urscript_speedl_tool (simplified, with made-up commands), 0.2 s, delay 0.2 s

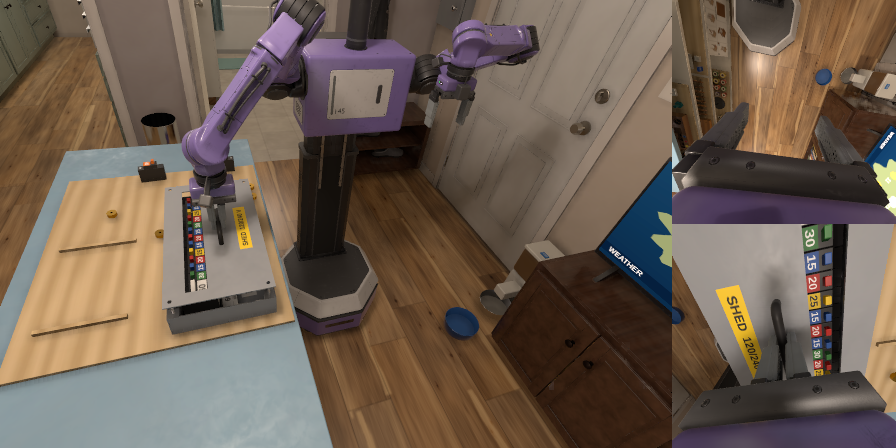R -236 606 670, 0 100 0, -95 0 -32, 11. L 350 427 966, 0 100 0, 95 0 31, 94. Base. Camera 1562, 6 66 75, 100 -9 0

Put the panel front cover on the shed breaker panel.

right: speedl(in_tool([-0.002, -0.002, 0.029, 0.00, 0.00, 0.00]), a=5)
right: rq_move(255)
left: speedl(in_tool([0.000, 0.000, 0.000, 0.00, 0.00, 0.00]), a=5)
left: rq_move(0)
set_base([0.000, 0.000, 0.00])
